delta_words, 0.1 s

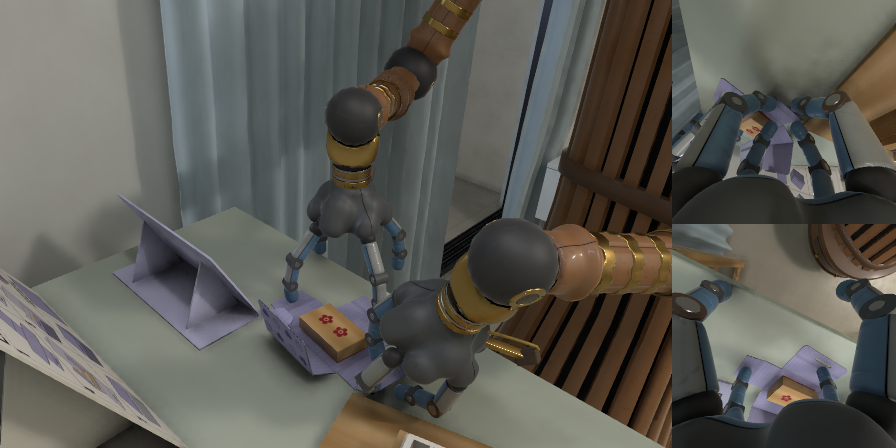R 39 548 779, 1 100 3, 47 2 -88, 180, tips 0 -100 179, 100 0 179, 0 100 179, -100 0 178. L 94 536 548, -29 88 38, 54 48 -70, 36, tips 0 27 178, 28 0 179, 0 -28 179, -28 0 179. Camera 568, 2 50 87, 100 -4 0

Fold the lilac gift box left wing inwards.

R right 2 down 12 away 4 tipaway 4 tipright 1 close 15t500499500i500500500m501493502r504499502 L left 4 down 3 away 4 tipaway 0 open 1t500501500i500500500m500500500r500500500
